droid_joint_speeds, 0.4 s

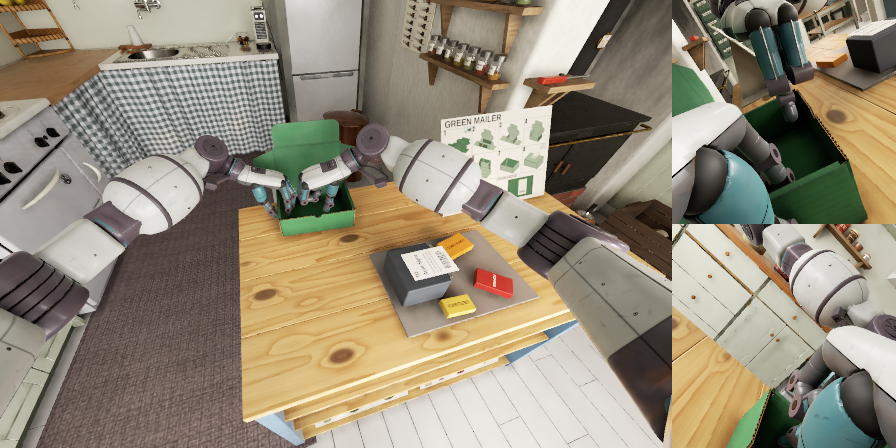R joints 84 40 -56 88 109 -61 -68, 769 -59 98, 15 35 -92, -9 93 34, 35, tips 20 -5 153, 30 52 80, 8 50 80. L joints 94 25 -66 63 114 -71 -64, 825 13 48, -14 -25 -96, -1 97 -25, 18, tips 22 -31 156, 33 -69 156, 9 -70 156. Torso joints 417. Base. Head -13 45. Camera 221 -18 572, 69 -16 -71, -22 -97 0

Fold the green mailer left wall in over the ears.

[-0.09, 0.22, 0.14, -0.17, 0.26, -0.28, -0.44, 0.70, 0.000, 0.000, 0.000, 0.000, 0.000, 0.000, 0.000, 0.000, 0.000, 0.14, -0.06, -0.19, -0.01, -0.21, -0.07, 0.15, 0.80, 0.000, 0.013, -0.002, 0.001, -0.015, -0.002, 0.003, -0.013, -0.001, 0.002, 0.000, 0.000, 0.000, 0.00, 0.00]
